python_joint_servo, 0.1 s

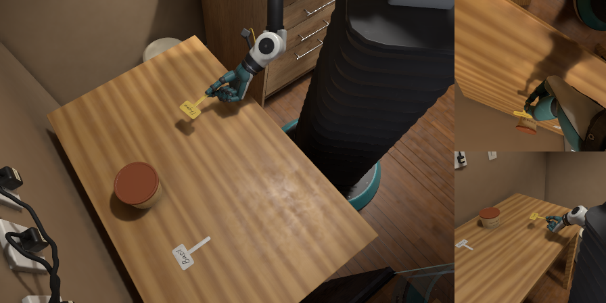R joints -54 28 104 -50 -46 -62, 137 -493 847, 56 -83 -4, 3 7 -100, 0, tips 15 41 124, 17 53 125, 7 45 63, -10 43 56, -22 42 50. Torso joints 441. Camera 682 -314 1613, -42 -11 -90, -17 98 -4
arm.servo_j([-0.947, 0.486, 1.820, -0.870, -0.809, -1.083])
arm.gripper.move(0.000)
arm.move_thumb(0.015, 0.041, 0.124)
arm.move_index(0.017, 0.053, 0.125)
arm.move_middle(0.007, 0.045, 0.063)
arm.move_ring(-0.010, 0.043, 0.056)
arm.move_little(-0.022, 0.042, 0.050)
torso.move(0.441)

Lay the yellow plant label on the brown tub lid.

arm.servo_j([-0.854, 0.591, 1.824, -0.689, -0.809, -1.231])
arm.move_thumb(0.018, 0.052, 0.120)
arm.move_index(0.018, 0.043, 0.121)
arm.move_ring(-0.010, 0.042, 0.056)
